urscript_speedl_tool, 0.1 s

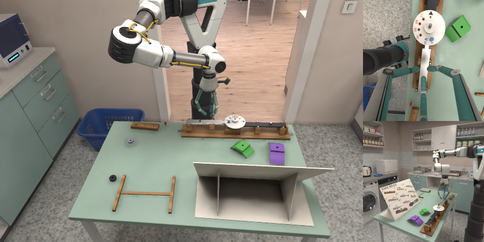R 84 754 952, 0 100 -1, -49 -1 -87, 24, tips 0 -19 199, 16 9 200, -15 9 200. Base. Camera 877, -4 64 77, 100 7 0

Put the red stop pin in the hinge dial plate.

speedl(in_tool([-0.234, 0.069, 0.038, 0.05, -0.05, 0.34]), a=5)
rq_move(220)
set_thumb([0.000, 0.000, 0.000])
set_index([0.000, 0.000, 0.000])
set_middle([0.000, 0.000, 0.000])
set_base([0.000, 0.000, 0.00])
